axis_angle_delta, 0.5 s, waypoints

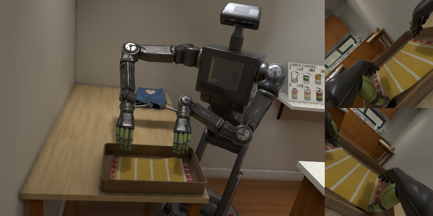R 543 -224 90, 22 16 -96, 77 57 28, 81, tips 15 0 126, 21 97 126, 4 95 126, -13 96 122, -28 96 107. L 420 -52 88, 26 14 -96, -86 -42 -29, 81, tips 15 1 125, 21 -96 126, 4 -94 126, -12 -93 122, -28 -95 107. Base. Camera 1444 393 722, -82 -43 -38, -51 85 13

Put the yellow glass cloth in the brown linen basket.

right position: 4.6 0.8 5.2; rotation: -0.27 0.48 -0.83 5.7; gripper: 9.6; thumb: 0.0 -1.2 -0.2; index: 0.0 0.9 -0.3; middle: 0.0 1.1 0.0; ring: 0.0 1.1 -0.1; little: 0.0 0.8 -0.4
left position: 2.4 4.0 5.2; rotation: -0.45 0.77 -0.45 2.9; gripper: 9.6; thumb: 0.0 1.2 -0.1; index: 0.0 -1.0 -0.1; middle: 0.0 -1.1 -0.1; ring: 0.0 -1.4 -0.1; little: 0.0 -0.8 -0.4
base: 0.0 0.0 0.0
